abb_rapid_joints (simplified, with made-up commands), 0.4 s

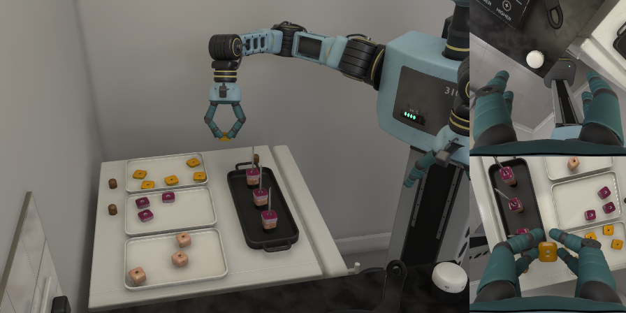R joints 119 104 -105 116 -80 82 -118, 403 -412 168, 31 27 -91, 67 -74 1, 7, tips 19 -14 128, 19 10 127, -19 22 130, -19 -22 130. L joints 118 47 -89 109 -64 104 -25, 399 163 284, 0 0 -100, 0 -100 0, 112, tips 19 66 131, 19 -66 131, -19 -66 131, -19 66 131. Torso joints 684. Base. Camera 1164 384 837, -59 -59 -56, -70 71 -1
T_ROB_R: MoveAbsJ [118.6,103.9,-105.5,116.2,-79.6,82.5,-118.4], v10, fine, tool0;
T_ROB_R: g_MoveTo 7.0;
T_ROB_R: Set_thumb [18.6,-13.6,127.9];
T_ROB_R: Set_index [18.6,9.6,127.1];
T_ROB_R: Set_middle [-18.6,22.4,130.4];
T_ROB_R: Set_ring [-18.6,-22.0,130.4];
T_ROB_L: MoveAbsJ [118.3,47.4,-88.9,109.3,-64.2,104.0,-24.7], v10, fine, tool0;
T_ROB_L: g_MoveTo 111.7;
T_ROB_L: Set_thumb [18.6,66.1,131.0];
T_ROB_L: Set_index [18.6,-66.1,131.1];
T_ROB_L: Set_middle [-18.6,-66.1,131.1];
T_ROB_L: Set_ring [-18.6,66.1,131.0];
Set_torso [683.7];
Set_base [0.0,0.0,0.0];

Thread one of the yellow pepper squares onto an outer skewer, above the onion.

T_ROB_R: MoveAbsJ [118.6,103.6,-104.4,128.0,-75.1,83.5,-119.2], v200, fine, tool0;
T_ROB_R: g_MoveTo 6.7;
T_ROB_R: Set_thumb [18.6,-13.6,127.3];
T_ROB_R: Set_index [18.6,9.5,127.1];
T_ROB_R: Set_middle [-18.6,9.2,126.0];
T_ROB_R: Set_ring [-18.6,-8.3,126.0];
T_ROB_L: MoveAbsJ [118.2,47.4,-88.9,109.4,-64.2,103.9,-24.7], v10, fine, tool0;
Set_base [0.1,0.0,0.0];
